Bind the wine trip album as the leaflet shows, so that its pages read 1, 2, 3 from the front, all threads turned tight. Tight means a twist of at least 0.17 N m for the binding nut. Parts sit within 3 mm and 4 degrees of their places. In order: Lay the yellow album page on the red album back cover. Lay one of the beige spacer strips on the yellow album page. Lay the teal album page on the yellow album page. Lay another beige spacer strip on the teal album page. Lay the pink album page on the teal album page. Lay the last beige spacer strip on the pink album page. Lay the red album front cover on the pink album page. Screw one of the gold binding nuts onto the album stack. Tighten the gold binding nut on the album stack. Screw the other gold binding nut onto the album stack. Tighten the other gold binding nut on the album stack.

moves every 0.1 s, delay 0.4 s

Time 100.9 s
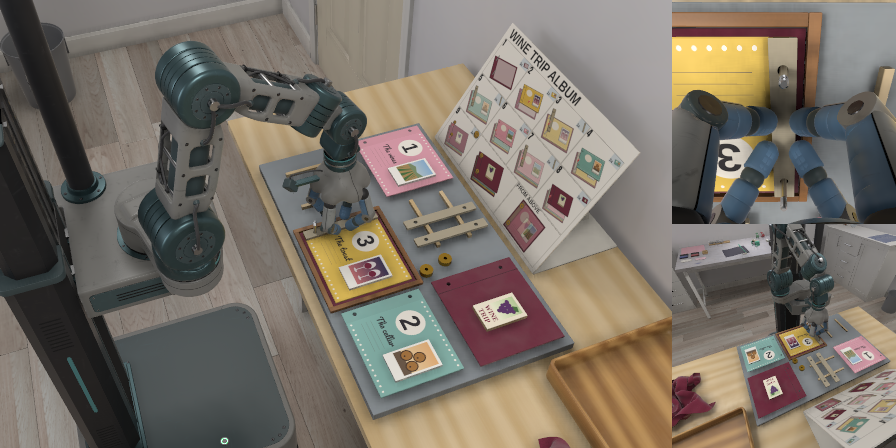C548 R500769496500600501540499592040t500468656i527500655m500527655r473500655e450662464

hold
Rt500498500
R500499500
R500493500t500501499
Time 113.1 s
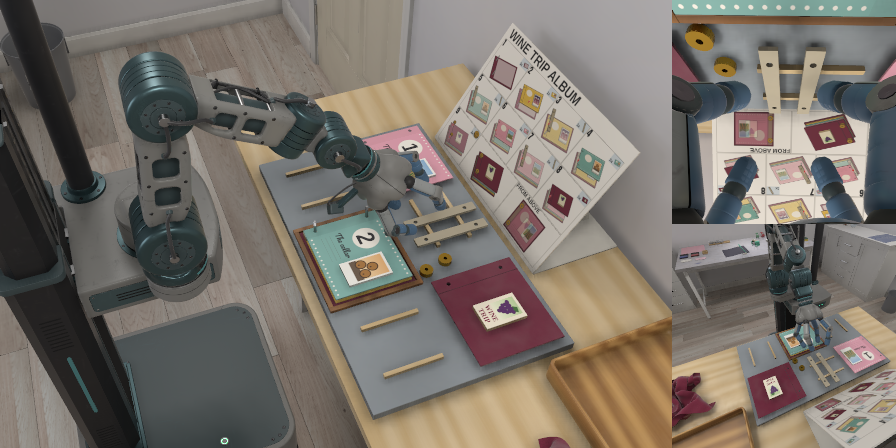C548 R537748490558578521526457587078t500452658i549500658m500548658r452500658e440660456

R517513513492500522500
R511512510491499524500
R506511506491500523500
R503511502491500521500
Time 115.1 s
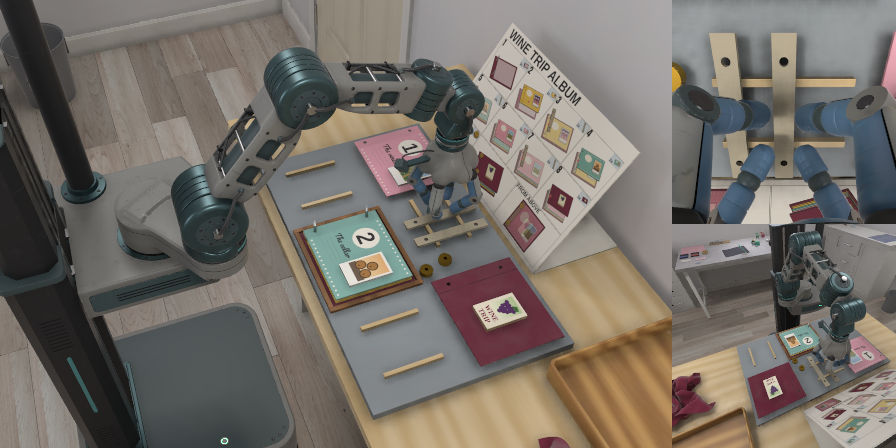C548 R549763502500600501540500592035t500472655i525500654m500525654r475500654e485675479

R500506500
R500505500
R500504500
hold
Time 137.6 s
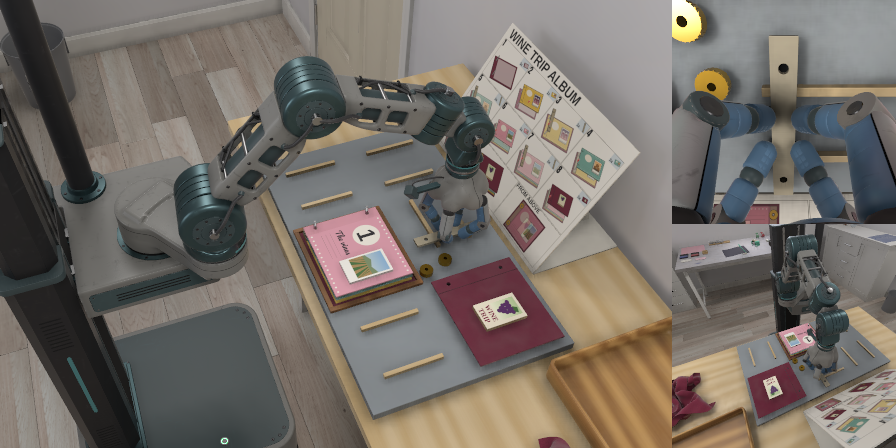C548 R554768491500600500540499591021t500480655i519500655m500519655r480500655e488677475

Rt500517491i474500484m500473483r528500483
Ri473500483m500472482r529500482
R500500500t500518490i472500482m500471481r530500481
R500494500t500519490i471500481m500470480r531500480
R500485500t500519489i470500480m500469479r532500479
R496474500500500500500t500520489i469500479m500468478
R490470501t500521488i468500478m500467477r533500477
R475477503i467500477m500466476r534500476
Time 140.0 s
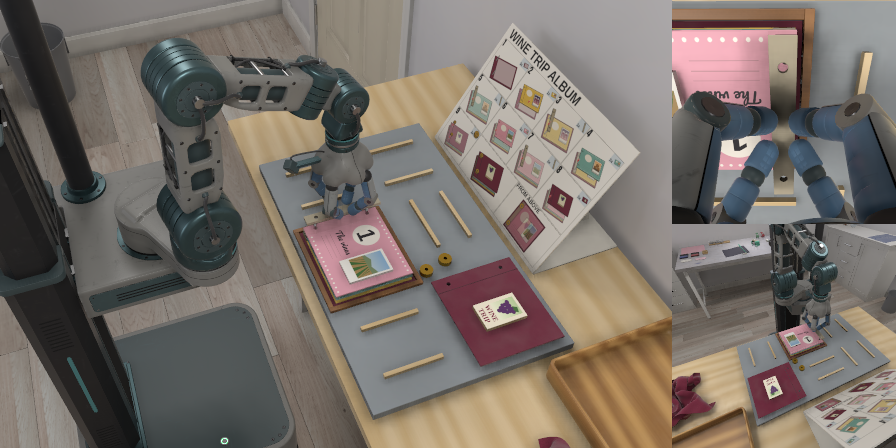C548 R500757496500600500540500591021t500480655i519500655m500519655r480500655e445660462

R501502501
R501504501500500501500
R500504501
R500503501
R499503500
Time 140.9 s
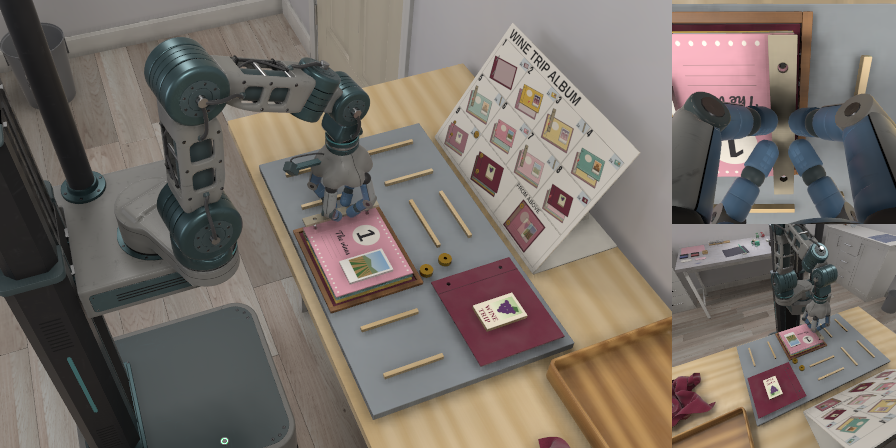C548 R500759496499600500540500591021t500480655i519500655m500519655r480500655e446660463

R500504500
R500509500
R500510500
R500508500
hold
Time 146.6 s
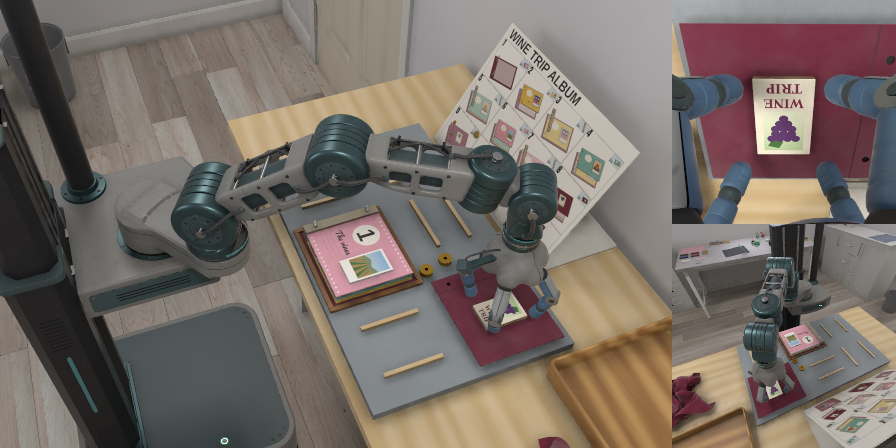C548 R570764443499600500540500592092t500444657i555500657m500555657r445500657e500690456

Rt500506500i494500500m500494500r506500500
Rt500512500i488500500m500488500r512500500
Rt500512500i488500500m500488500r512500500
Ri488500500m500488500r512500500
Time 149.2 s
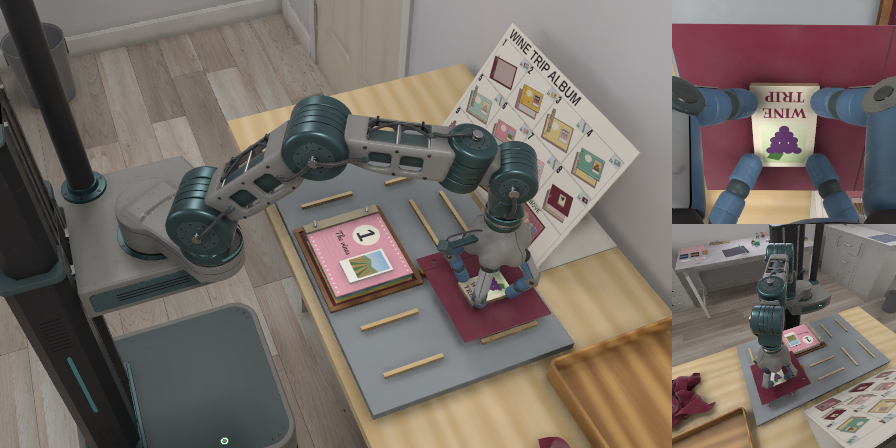C548 R558754449500600499540500592063t500459655i542500656m500541656r459500656e484675457

R453500525
R453499525
R454499524
R459501522
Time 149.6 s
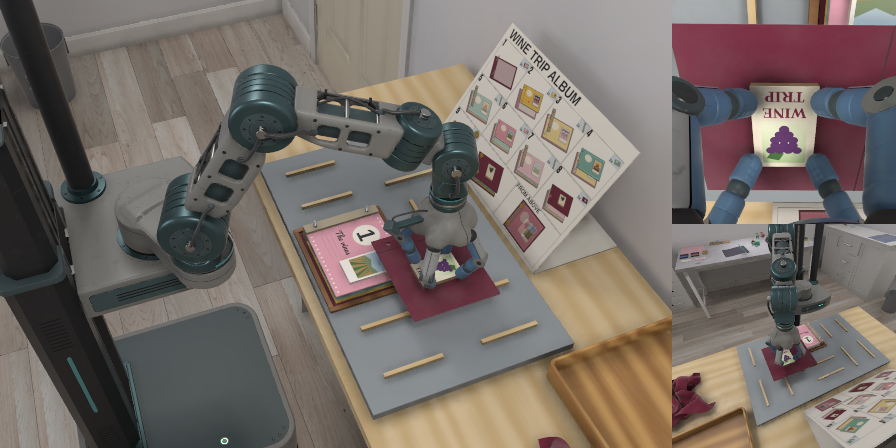C548 R538754460501600499540500592063t500459655i542500656m500541656r459500656e466666459

R466502519
R477503513
R486504508
R494503504
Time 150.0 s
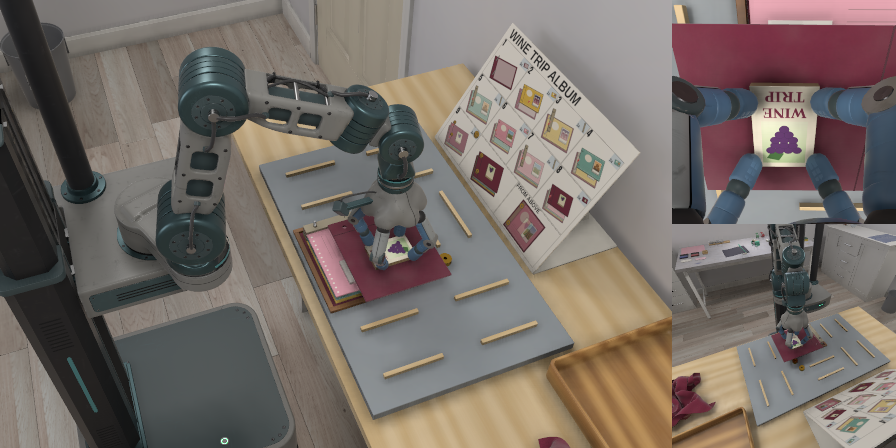C548 R518754470501600499540500592064t500459655i542500656m500541656r459500656e450661460

R498501502
hold
hold
hold
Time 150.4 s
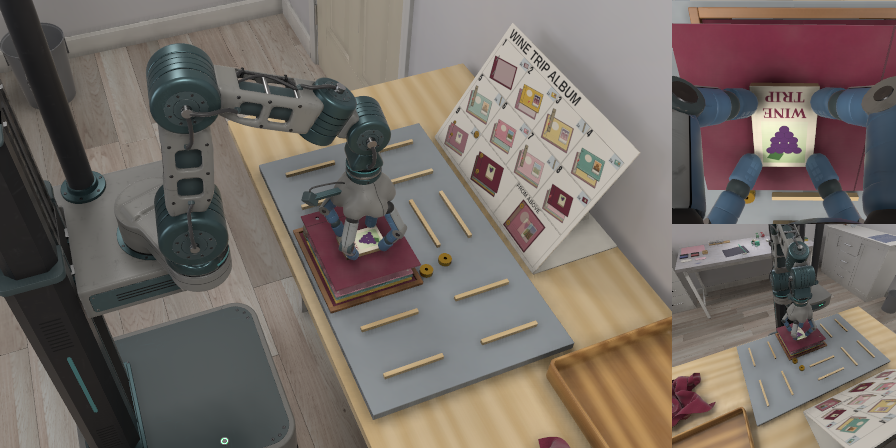C548 R509756474500600500540500592064t500459655i542500656m500541656r459500656e445660459

R500501500
R500503500
R500504500
R500503500
R500503500
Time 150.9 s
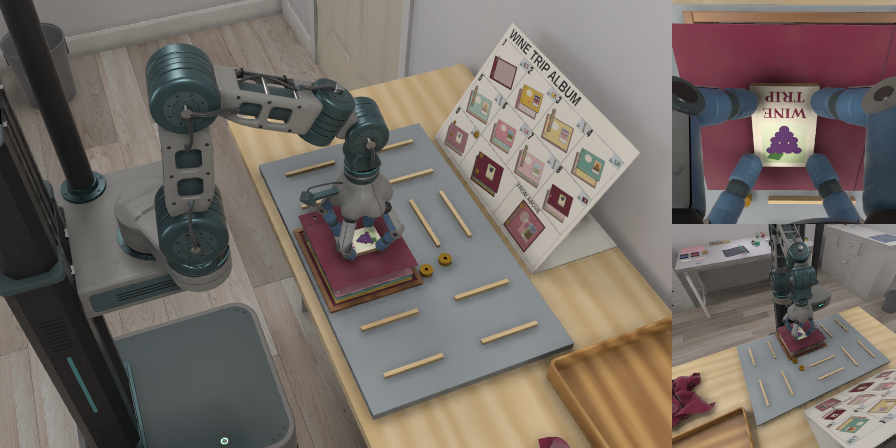C548 R509756475500600500540500592064t500459655i542500656m500541656r459500656e445660459

R500503500
hold
hold
hold
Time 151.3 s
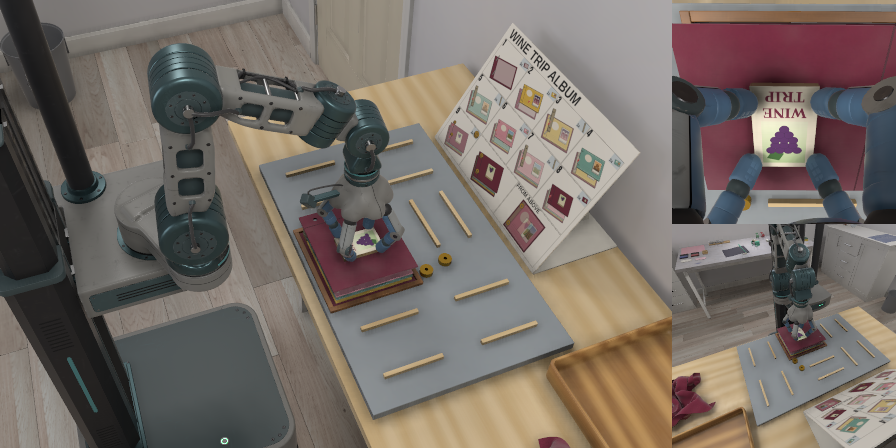C548 R509757475500600500540500592064t500459655i542500656m500541656r459500656e446660459

R500502500
R500505500
R499506500
R500505500
hold
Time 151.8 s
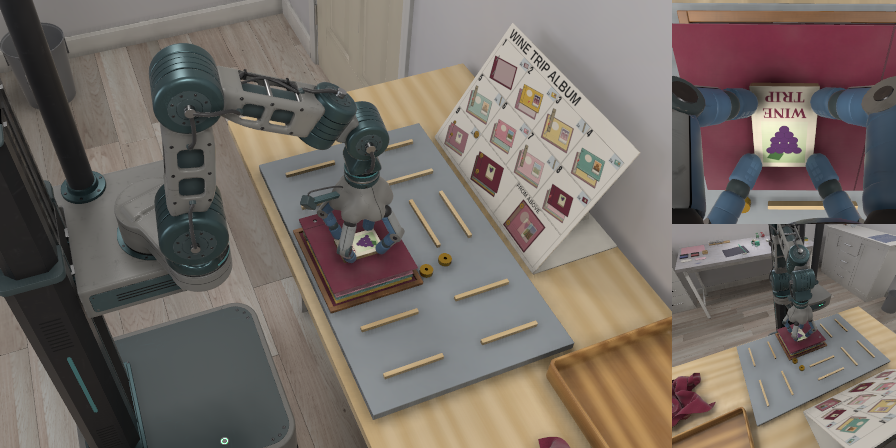C548 R509758475500600500540500592064t500459655i542500656m500541656r459500656e446660459

hold
hold
Rt500523492i463500483m500463483r537500483
Rt500512497i478500493m500479493r521500493
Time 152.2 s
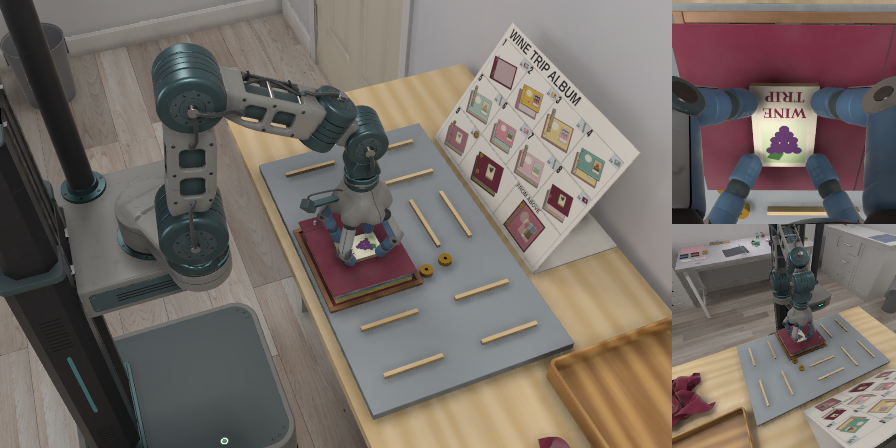C548 R509761475500600500540500592064t500459655i542500656m500541656r459500656e447660460

Rt500498501i499500500m500499500r501500500
Rt500493502i506500501m500507501r493500501
Rt500492502i507500501m500508501r492500501
R500501500i509500502m500509502r492500502
Rt500498500i505500501m500504501
Ri501500500m500501500r499500500
Rt500501500m500499500r501500500
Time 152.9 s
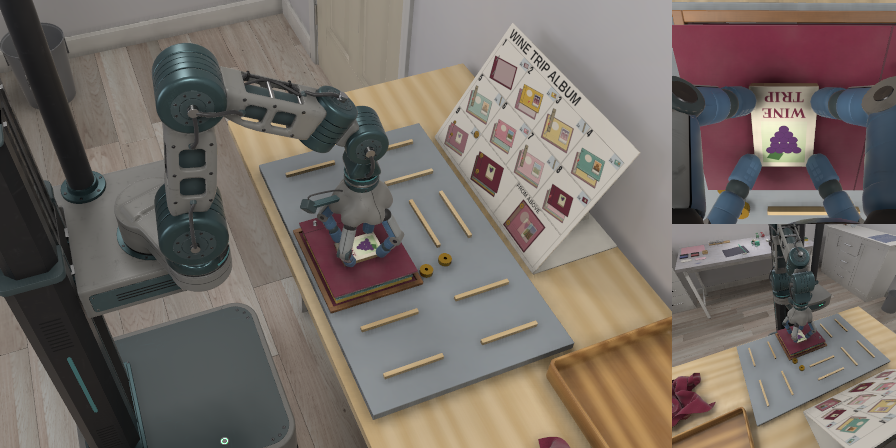C548 R509760475500600500540500592073t500453657i545500657m500545657r455500657e447660460

hold
R500498500r501500500
R500495500
R500491500501500496500
R501487500503499490500
R502484499504499484500
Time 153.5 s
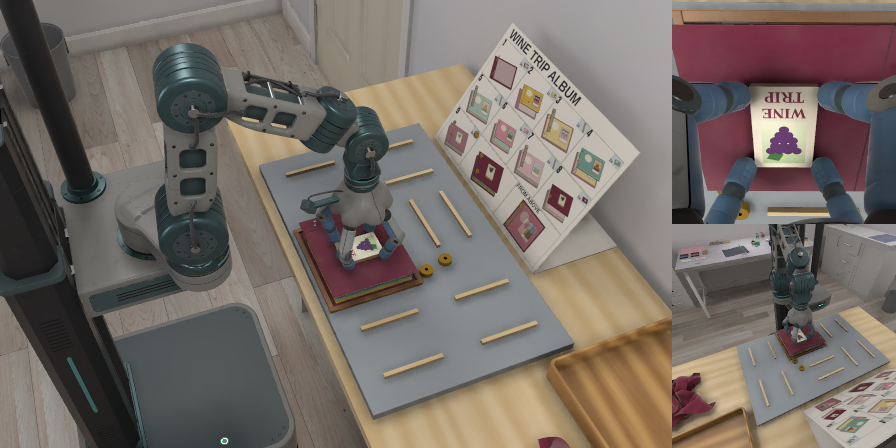C548 R509761475500600500540500592078t500452657i548500657m500549658r451500658e447660460

R506484499504499480500
R511486499504499478500
R517489499504499478500
R522492499503499480500
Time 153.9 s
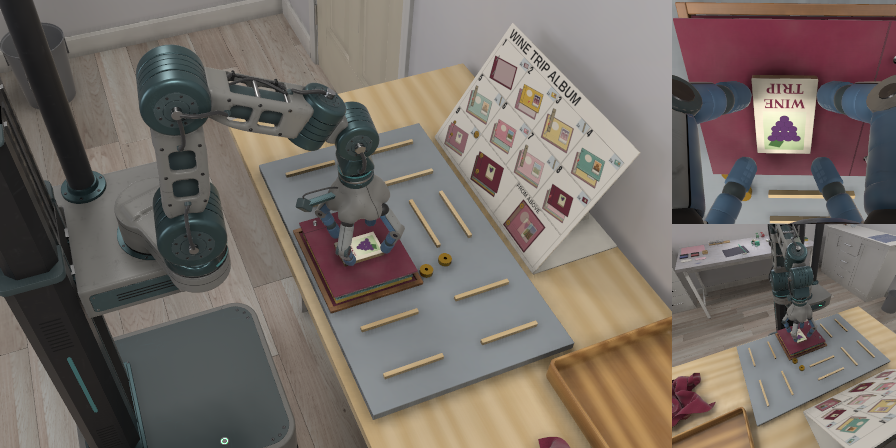C548 R510755475513599503539492592078t500452657i548500657m500548658r452500658e438660457

R525495500502498482500e496499494
R527497500501498484500e505498496
R527497499500499487500
R528497500500499492500
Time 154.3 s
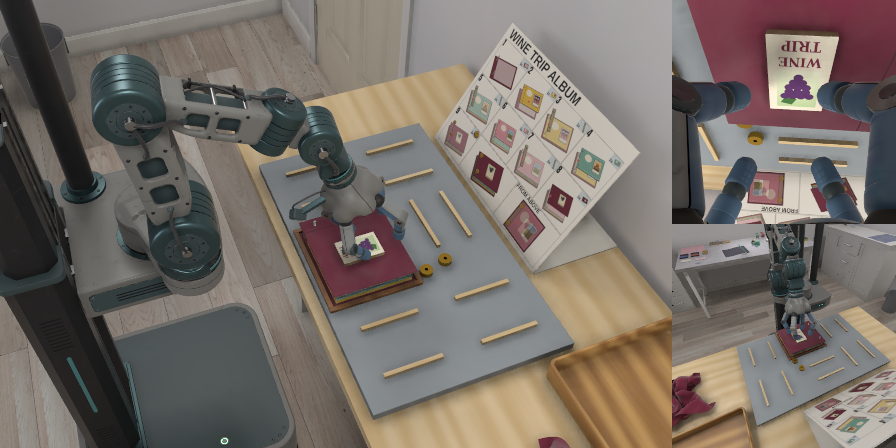C548 R517750475543590509532475591078t500452657i548500657m500548658r452500658e426660453

R528498500499498496500
R528498499498499500500
R528499499497499505500
R528501500496499509500
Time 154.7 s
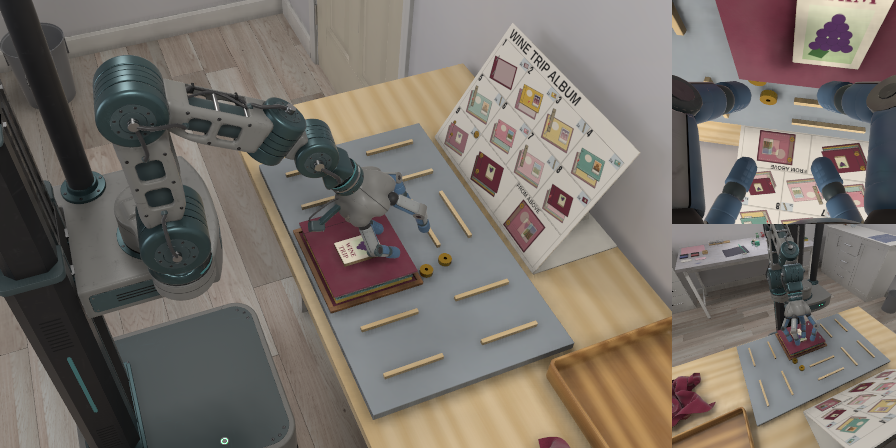C548 R529749475558581511525469592078t500452657i548500657m500548658r452500658e431660453

R527504500496498513500
R523506500496498516500
R519509500496499519500
R514510500496499521500
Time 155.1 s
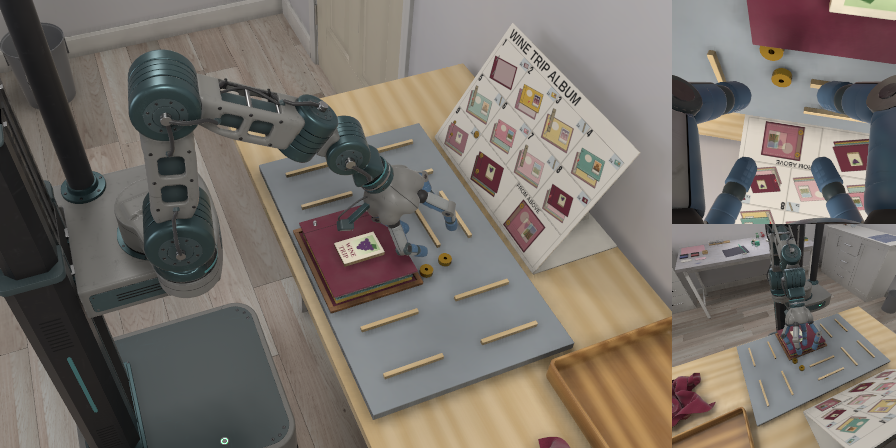C548 R541748474552585509525475594078t500452657i548500657m500548658r452500658e444660456

R510511501496499522500
R506509501497499521500
R503507501497499518500
R501505500498499513500
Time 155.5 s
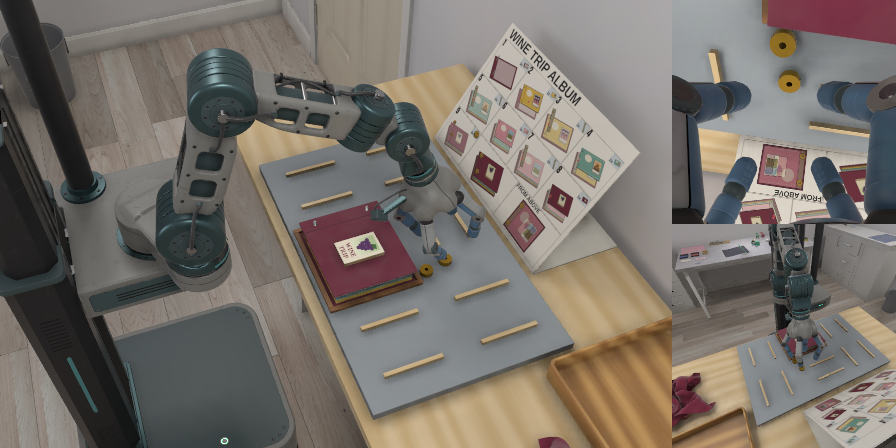C548 R548752474527596505527488595078t500452657i548500657m500548658r452500658e464664462

hold
hold
R499499500500500500500
R500500500
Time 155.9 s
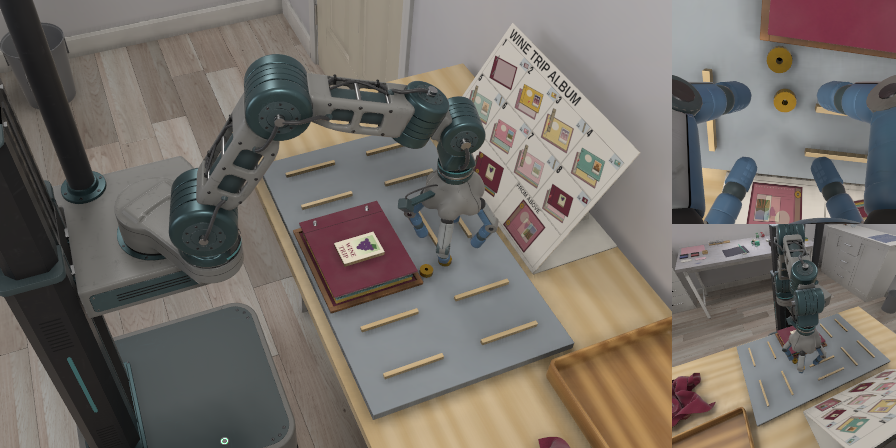C548 R549755475501600501528499596078t500452657i548500657m500548658r452500658e480670467

hold
R500501500t500512500i488500500m500488500r512500500
R500504500
R500507500t500512500i488500500m500488500r513500500
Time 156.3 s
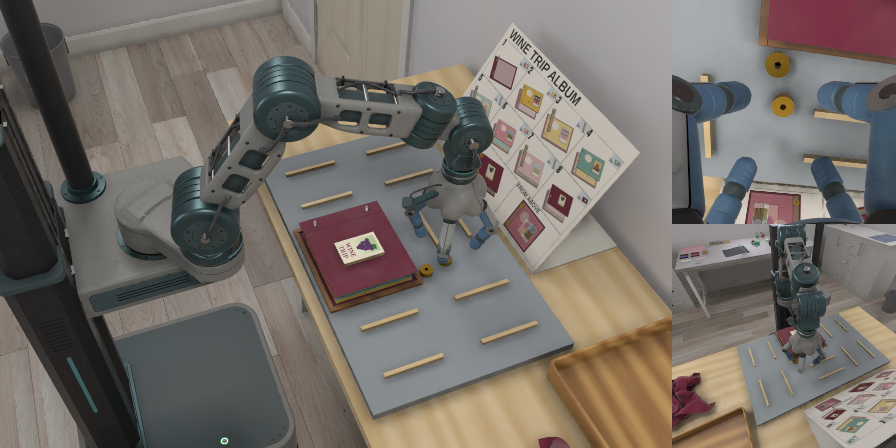C548 R549755475500600501527499596078t500452657i548500657m500548658r452500658e480671467

R500508500t500511500i488500500m500488500r512500500
R500510500t500504499i494500499m500493498r507500498
R500512500t500514494i479500492m500478491r521500491
R500513500t500503499i495500499m500495499r505500499
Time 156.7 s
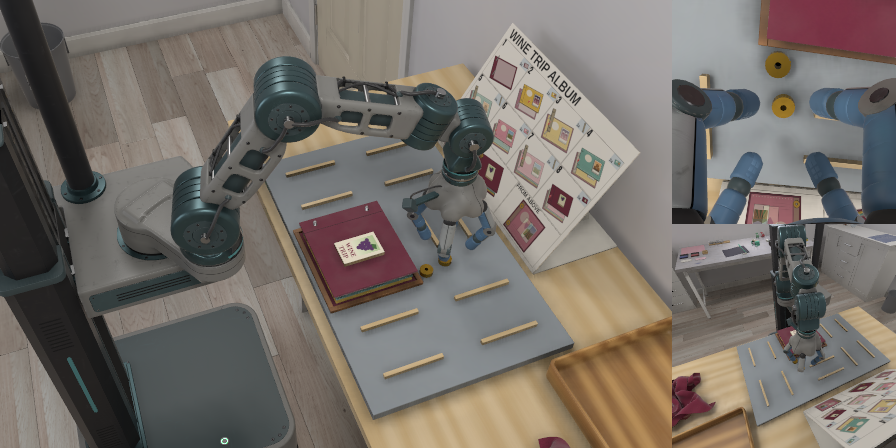C548 R549757475500600501527499596056t500463658i538500657m500538658r462500658e481671467

R500514500t500512496i483500493m500483493r517500493
R500513500t500496503i506500504m500507504r493500504
R500511500t500503500i494500499m500494499r505500499
R499509500t500493504i510500505m500510505r490500505
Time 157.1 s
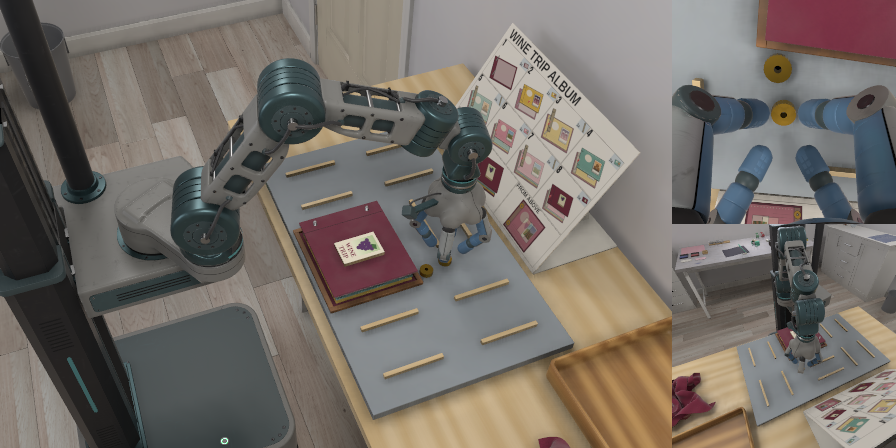C548 R549762475500600501527499596027t500475654i522500653m500521653r478500653e482672467

R499508500t500496502
R500507500
R500506500
R500505500i501500500
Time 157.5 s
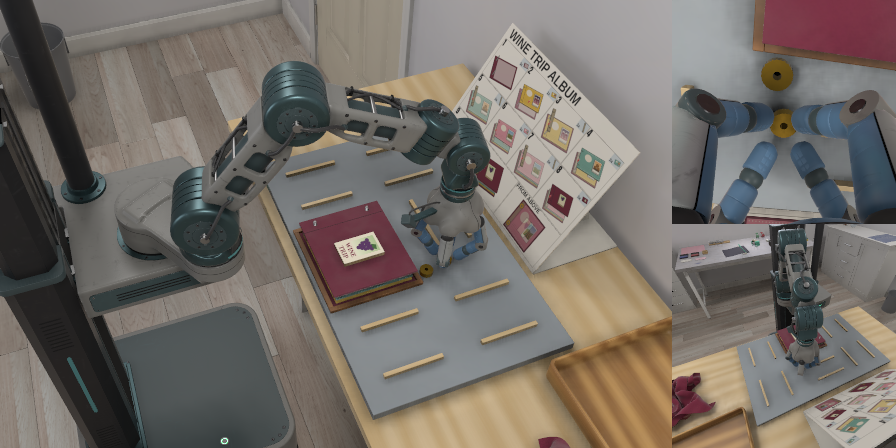C548 R549767475500600501527500596026t500476656i521500655m500520655r479500655e483673467

R500504500
R500503500
hold
hold
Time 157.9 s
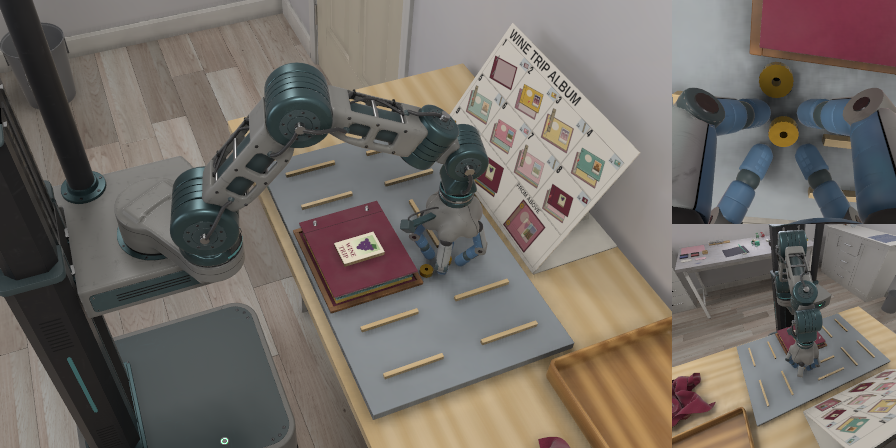C548 R549770475500600501527499596038t500472658i528500658m500528657r472500657e484674467

Rt500505500i495500500m500495500r505500500
hold
Rt500505500m500495500r505500500
R500501501t500505500i495500500m500495500r505500500
Rt500505500i495500500m500495500r505500500
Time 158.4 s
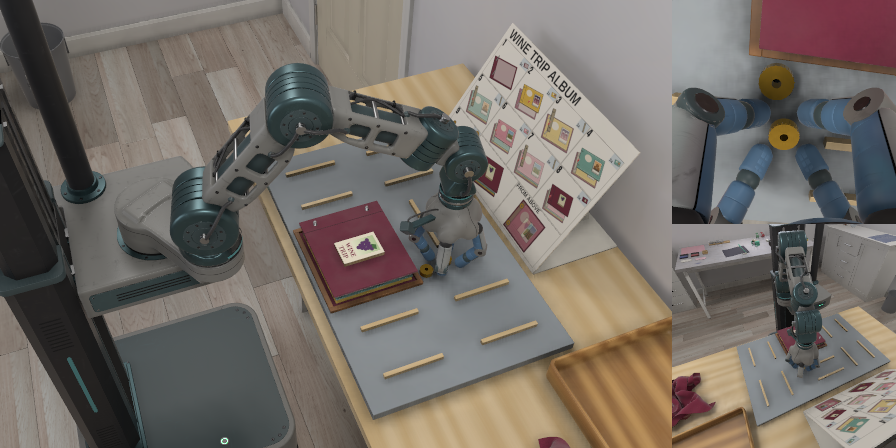C548 R549770474500600500528500596036t500472658i528500657m500527657r473500658e484674467

Rt500505500i495500500m500495500r505500500
Rt500505500i495500500m500495500r505500500
Rt500503499i495500498m500495498r505500498
Rt500509495i487500493m500486493r513500493
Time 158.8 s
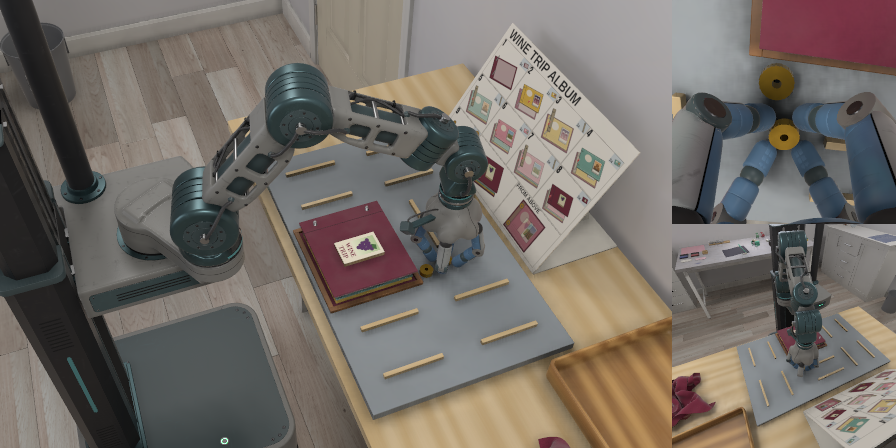C548 R549770474500600500528500596024t500479658i521500657m500521658r479500658e484674467

Rt500514492i479500488m500478487r521500487
Rt500514492i478500487m500478487r522500487
Ri479500488
hold
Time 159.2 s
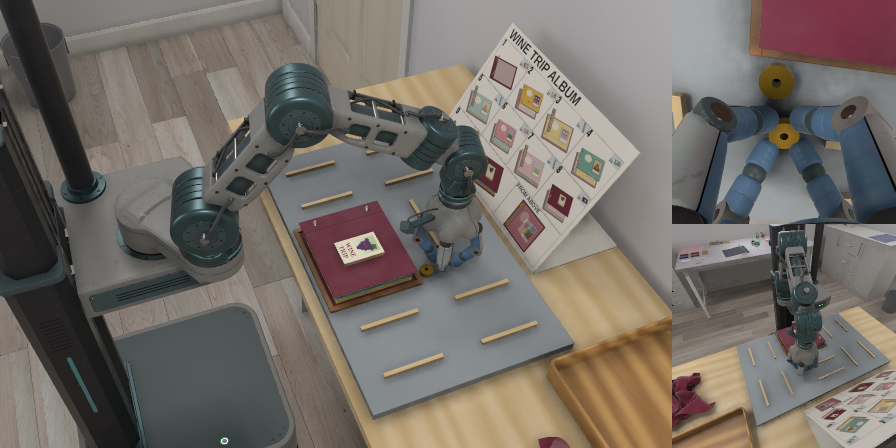C548 R549770475500600500527500596020t500481658i519500658m500519658r481500658e484674467

hold
R500497500
R500491500e497501498
R501483500
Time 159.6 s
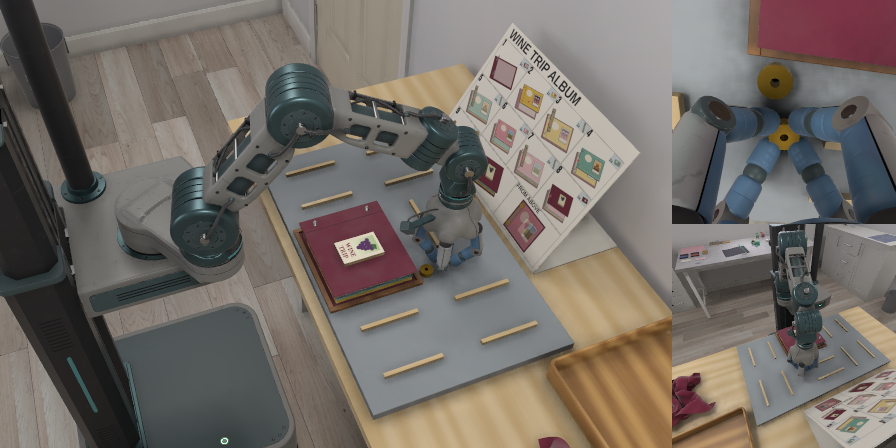C548 R549770475500600501527499596018t500482657i518500657m500518657r482500657e485674467

R500475500
R499469501500494500500
R495464504500482500500
R487468510500471500500
R477477517500464500500
